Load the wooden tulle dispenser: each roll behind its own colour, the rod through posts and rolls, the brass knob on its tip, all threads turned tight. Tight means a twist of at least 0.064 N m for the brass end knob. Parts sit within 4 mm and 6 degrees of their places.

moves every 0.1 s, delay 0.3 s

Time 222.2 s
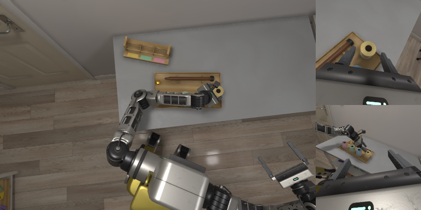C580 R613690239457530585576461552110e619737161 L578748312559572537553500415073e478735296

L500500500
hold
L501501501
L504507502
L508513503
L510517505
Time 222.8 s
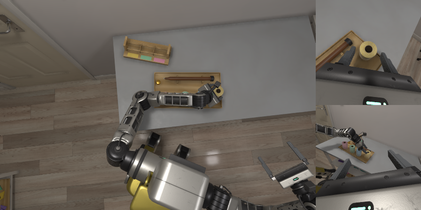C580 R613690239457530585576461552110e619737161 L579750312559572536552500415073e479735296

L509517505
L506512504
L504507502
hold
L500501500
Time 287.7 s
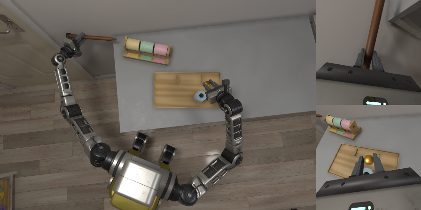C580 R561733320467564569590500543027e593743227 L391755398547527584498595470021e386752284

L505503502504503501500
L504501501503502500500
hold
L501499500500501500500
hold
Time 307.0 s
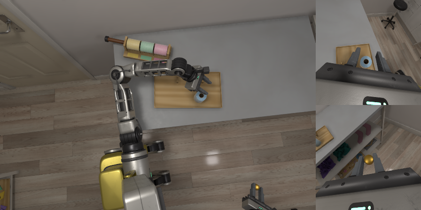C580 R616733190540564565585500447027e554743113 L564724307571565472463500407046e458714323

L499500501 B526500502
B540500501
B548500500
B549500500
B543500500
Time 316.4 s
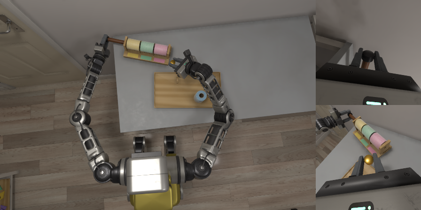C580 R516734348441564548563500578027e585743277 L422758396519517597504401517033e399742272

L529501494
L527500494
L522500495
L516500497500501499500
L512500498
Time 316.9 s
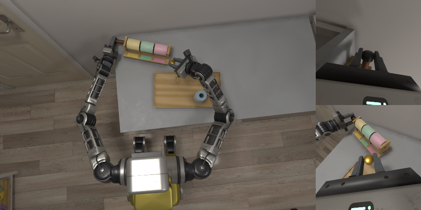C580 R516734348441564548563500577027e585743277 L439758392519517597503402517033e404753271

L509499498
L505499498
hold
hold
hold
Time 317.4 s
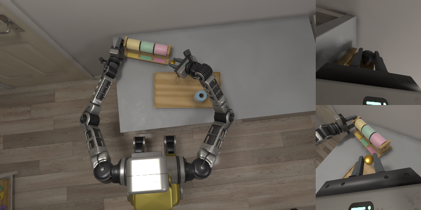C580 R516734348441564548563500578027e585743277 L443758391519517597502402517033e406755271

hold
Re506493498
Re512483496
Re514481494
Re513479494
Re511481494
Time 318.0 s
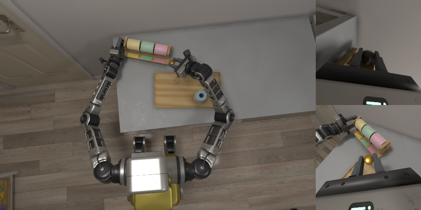C580 R516734348441564548563500578027e587740276 L444758391519517597502402517033e406755271

Re510480494 Le502502500
Re509479494 Le502503501
Re507481494
hold
Re502494498
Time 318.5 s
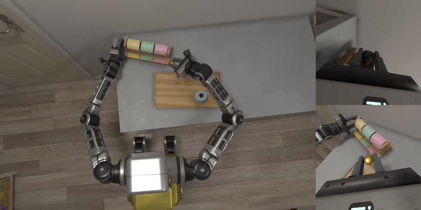C580 R516734348441564548563500577027e593729273 L444758391519517597502402517033e406756271

hold
hold
hold
R505493500497503504500
R512485500494507509500
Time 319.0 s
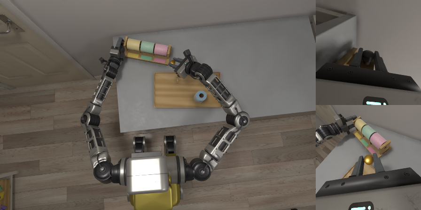C580 R516733348441564548563500577027e595725272 L444758391519517597502402517033e406756271

R522474502491511514500
R530466504487514518500
R532467506485516520500
R530473507485517521500
R526482510485518521500
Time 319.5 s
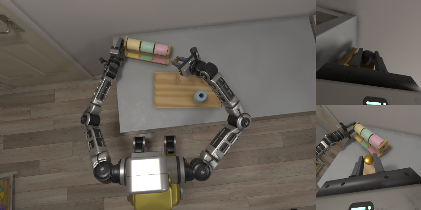C580 R523725349437560549571519568027e598723269 L444758391519517597502402517033e406756271

R522491512485518521500
R517500514485518521500
R514507515485518520500
R508516516485518520500 L503499500
R504524518485519520500
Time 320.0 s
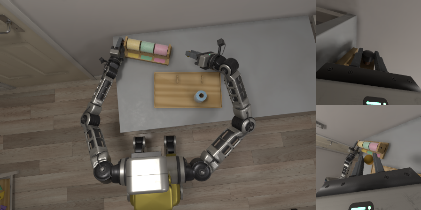C580 R538715354432549555571564531027e601724266 L444758391519517597502402517033e406756271

R500531519485519520500
R496538520486519520500
R491546521486519520500
R487552521486519520500
R484554520486519519500e490511509
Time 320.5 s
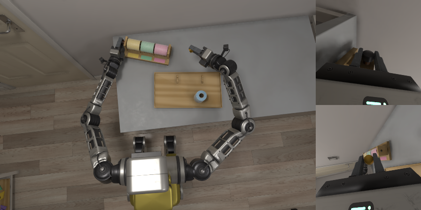C580 R540727364437541566543589486027e602731266 L444758391520517597502402517033e406755271

R481552518488517517500
R484540513491513514500
R488527508493509510500
R493514504496506506500
R497505502498504503500
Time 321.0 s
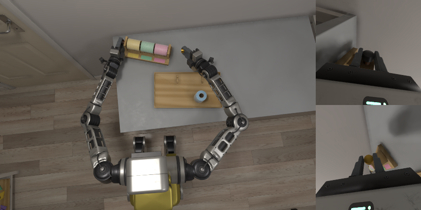C580 R532755375447538576502590456027e596738271 L444758391520517597502402517033e406755271

hold
hold
hold
hold
hold
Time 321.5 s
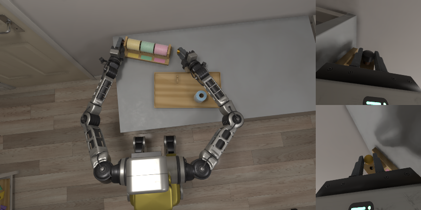C580 R529761376450538578490587451027e594739272 L444758391520517597502402517033e406755271

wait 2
L500499500
L497499500500500499500
hold
L497500500
L500499500
L502499500
L504499499
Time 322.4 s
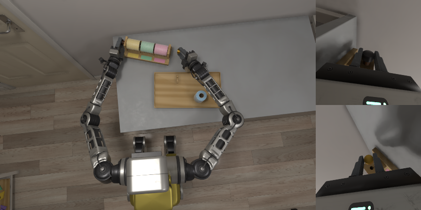C580 R529760376450538578491587451027e594739272 L443758391520517597502402517033e406755271

L504499499
L504500499
hold
L502500499
hold
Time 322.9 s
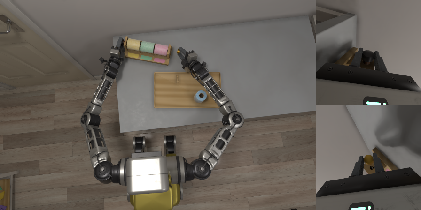C580 R529760376450538578491587451027e594739272 L444758391519517597502402517033e407756271

hold
hold
hold
R496498497 L502500500500500500500
R491496495 L504500499500500501500
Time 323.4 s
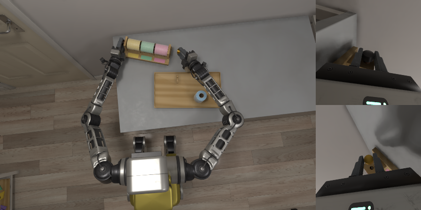C580 R529760376450538578491587451027e594739272 L445758391519517597502402517033e407756271

R489494495 L504500498
R488495495 L504500498500500502500
R488497498
R490499501
R493500501
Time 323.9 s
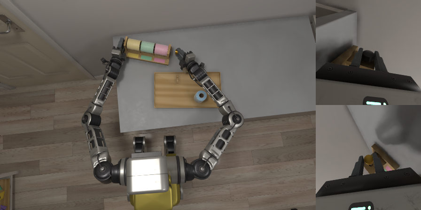C580 R525759374450538578491587451027e594739272 L446758390519518597502402517033e407757271

R495500501
R495500501
R495500501
R496500501
R497500500e499497501
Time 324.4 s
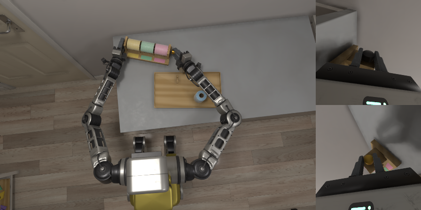C580 R521758375450538578491587451027e591739274 L447758390519518597503402517033e408757272

hold
R499499500
hold
hold
R501500501491500502500 L500499500502500500500
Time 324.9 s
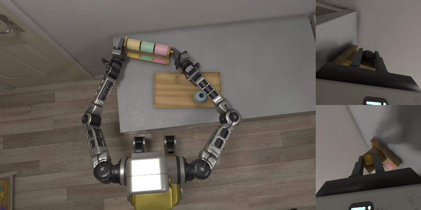C580 R519759375450538578490587451027e590739275 L447758390519518597503402517033e408757271

R501500501482500504500 L500499500504500500500
R501501500476500505500 L500499500506500499500
R500501499472500506500 L500499500507500499500
R500500499470500506500 L500499500507501499500
R500500499471501506500 L500499500507501499500
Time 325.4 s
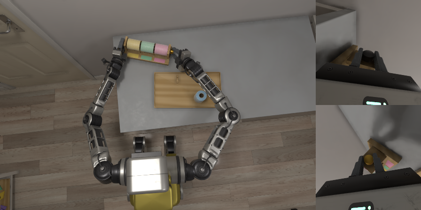C580 R519759375447556564486568428027e587735277 L447758390519511598502401511033e409760271

R500500498475501505500 L499499499506500499500
R501500498480501504500 L500500499505500499500
R503500499488500503500
R504500500 L500500500
R504500500
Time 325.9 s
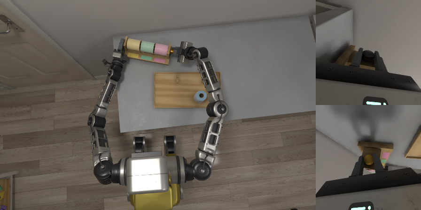C580 R519759374441573534482529406027e568729285 L447758390519501598500400501033e413767269

hold
hold
hold
R502500501508501498510
R501500502516501496508
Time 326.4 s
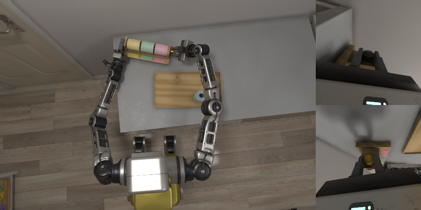C580 R519759374440574531482525405027e565728286 L447758390519500598499400500033e413767269

R501501502522500495500
R500500502526500495500
R500499501528500495500
R500499500528500495500
R500499500524500495500
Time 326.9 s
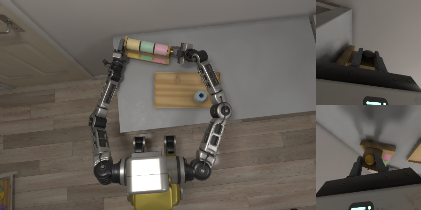C580 R520759375445564554484555418035e581732281 L447758390519500598500400500033e413767269

R499498500517499496486
R499500500504499499500
R500501500491500502500
R500500500483501504500
R500500500480500504500
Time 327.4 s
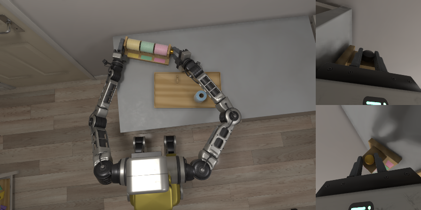C580 R520759375448547572489579440027e589735276 L447758390519500598500400500033e413767269

R500500499479500504492
R500500499479500505500
R499500499482500504500
R499500500487501503510
R500500500498501501508
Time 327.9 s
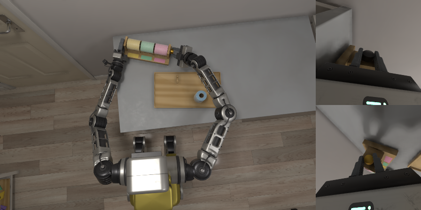C580 R520759374445565552484553416027e580732281 L447758390519500598500400500033e413767269

R501500500509500498500
R501501501517500496500
R500499501521500496500
R501499501522500496500
R501499501521500496500
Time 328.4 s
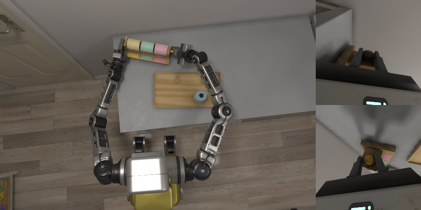C580 R520759375445564554484555418035e581732281 L447758390519500598500400500033e413767269

R500499500518500496500
R499499500514500497486
R499500500502500500500
R500501500490500502500
R500500500483500503500
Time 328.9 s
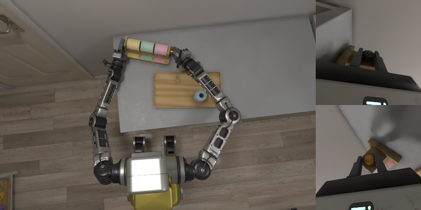C580 R520759375449545574489581443034e590735276 L447758390519500598500400500033e413767269

R500500499480500504500
R500500499479500505492
R500500499479500505500
R500500499482500504500
R500500499487501503510
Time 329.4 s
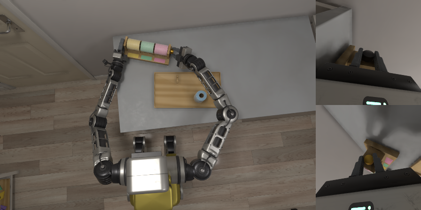C580 R520759375446562557485560421027e583732280 L447758390519500598500400500033e413767269

R500500500498501500508
R500500501509500498500
R501500501517500497500
R501499501521500496500
R500499501522500495500
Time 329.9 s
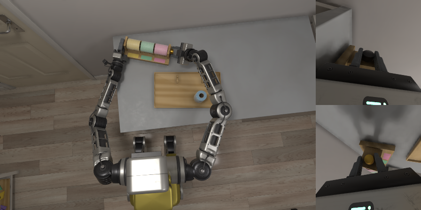C580 R520759374444567549483549414035e578731282 L447758390519500598500400500033e413767269

R500499501521500496500e517502490
R500500500518500497500
R500499500514500497486
R500500500502500500500
R500500500491500502500
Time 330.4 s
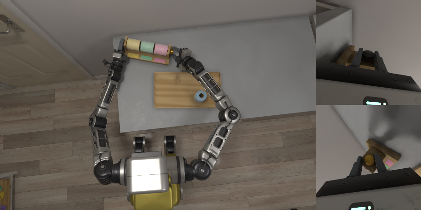C580 R520759375449547571488579439035e589733276 L447758390519500598500400500033e413767269

R500500500483500503500
R500500499479500504492
R500500499479500505500
R499500499479500505500
R499500499482500504500
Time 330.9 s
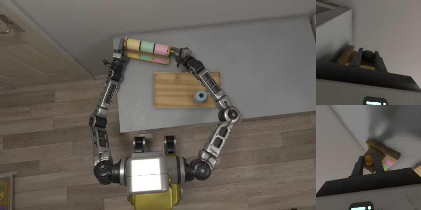C580 R520759375447558562486566426027e585732278 L447758390519500598500400500033e413767269

R499500499487500503510
R500499500498500500508
R501499501510500498500
R502500501517501497500
R501500501520501496500
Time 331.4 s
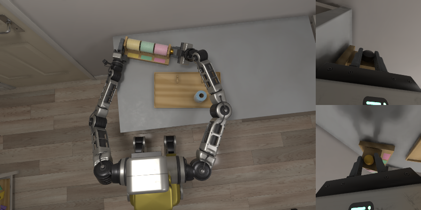C580 R519759374443569545483544412036e576729283 L447758390519500598500400500033e413767269

R500500501522500495500
R500499501522500496500
R500499500518500497500
R500499500513500497485
R500500500502500499500e501495500
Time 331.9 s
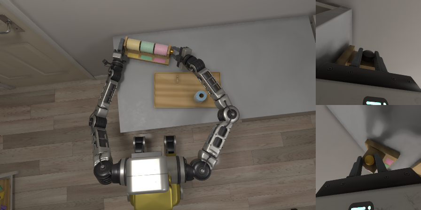C580 R520759375448551568487574435035e588732277 L447758390519500598500400500033e413767269

R500501500491500502500
R500500500483500504500
R500500499480500505500
R499500499479500504493
R499500499479500504500
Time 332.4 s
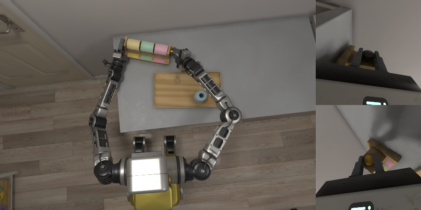C580 R520759375448553567487572432027e587731277 L447758390519500598500400500033e413767269

R499500499481500504500
R500500499486500503510
R500499500498500501508
R500499501510500498500
R501501501517501496500
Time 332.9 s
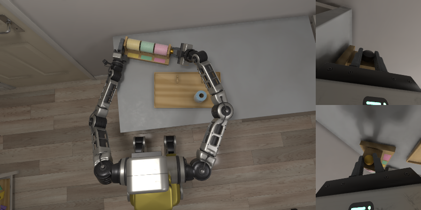C580 R519759374443570544483542411037e576729283 L447758390519500598500400500033e413767269

R500500501521500496500
R501499501522500496500
R501499501521500496500
R500499500519500496500
R500499500514500497486
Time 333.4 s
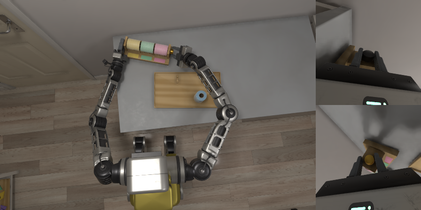C580 R520759375447556564486568428035e586730278 L447758390519500598500400500033e413767269

R500500500502500500500
R500501500490500502500
R500500500483500503500
R500500499480500504500
R500500499479500505492
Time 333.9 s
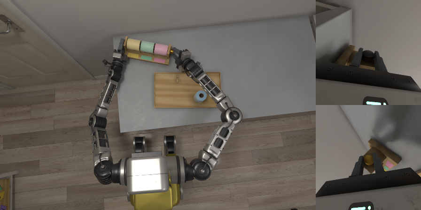C580 R520759375449549570488577438027e589731276 L447758390519500598500400500033e413767269

R499500499479500505500
R499500499482500504500
R499499499486500503500
R500499499492500502500
R500499500
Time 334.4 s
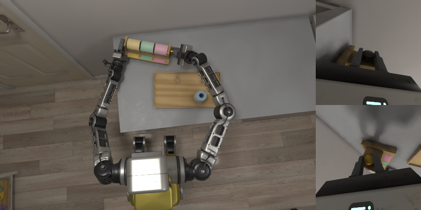C580 R520759374444568547484547413027e578729282 L447758390519500598500400500033e413767269

hold
hold
R500500501507500498510 L501500500492501502500
R500500501514500497508 L501501500483500504500
R501500501519500496500 L499502499476500505500
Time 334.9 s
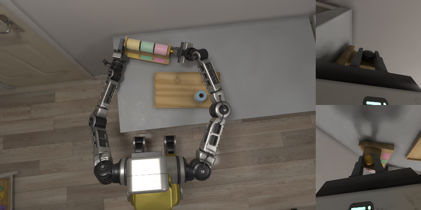C580 R520759374443570542483540410027e575728283 L447758390519500598500400500033e413767269

R501500501522500496500 L498504499472500505500
R501499501523500496500 L498504499470499506500
R501499501524500495500 L499503499469499506500
R500499500522500496500 L501502498472500505500
R499499500518500497486e508502495 L501501498478500504500
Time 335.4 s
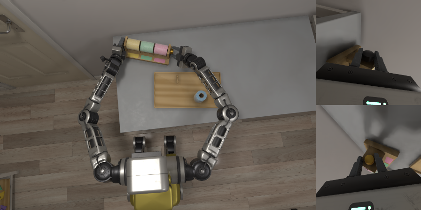C580 R520759375447554565487571431035e587730278 L446759390517544588508410543033e408742276

R500500500504500499500 L501500499493500501500
R500501500489500502500 L501499500510500498500
R500500500478501504500 L499499501522500495500
R500501500471500506500 L499499501527500494500
R500501499470500507492 L500498501529501494500e475538483
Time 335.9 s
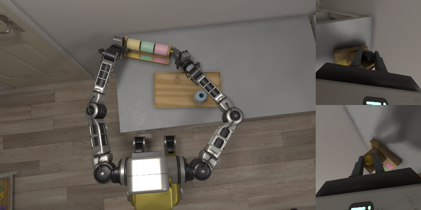C580 R520759375449545573489581443027e589729276 L447759390514564576512423563033e417734280

R500500499471500506500 L501497501529502494500
R500500499474500505500 L501497500526501495500
R499500499478500505510 L501497499522501496500
R499500499491501502508 L501498499510501499500
R500499500507501499500 L501500499494501502500
